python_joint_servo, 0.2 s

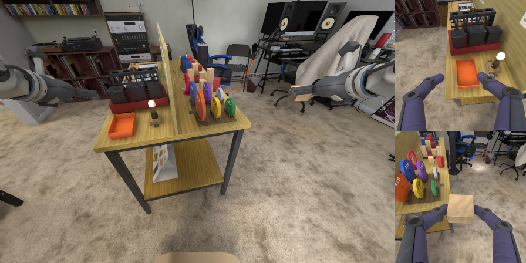R joints 149 54 -119 126 -63 -18 -113, 511 -318 233, 84 3 -54, 4 -100 0, 37, tips 0 -27 146, 0 27 146. L joints 150 49 -120 126 -74 -17 -99, 501 351 221, 79 14 -59, 18 -98 0, 60, tips 0 39 146, 0 -37 147. Torso joints 366. Base. Head 0 41. Camera 120 -1 422, 75 0 -66, 0 -100 0
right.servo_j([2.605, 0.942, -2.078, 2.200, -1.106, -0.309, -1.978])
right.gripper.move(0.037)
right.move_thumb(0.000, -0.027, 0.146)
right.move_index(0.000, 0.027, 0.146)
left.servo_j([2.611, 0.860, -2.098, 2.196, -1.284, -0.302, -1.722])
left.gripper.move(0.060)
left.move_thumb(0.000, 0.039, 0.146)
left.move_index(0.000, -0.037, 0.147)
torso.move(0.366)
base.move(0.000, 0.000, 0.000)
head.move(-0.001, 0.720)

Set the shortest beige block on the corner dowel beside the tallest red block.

right.servo_j([2.605, 0.943, -2.078, 2.201, -1.106, -0.310, -1.979])
right.gripper.move(0.022)
right.move_thumb(0.000, -0.019, 0.144)
right.move_index(0.000, 0.014, 0.143)
left.servo_j([2.611, 0.858, -2.098, 2.195, -1.284, -0.301, -1.722])
left.move_index(0.000, -0.038, 0.147)
base.move(0.010, -0.052, 0.063)
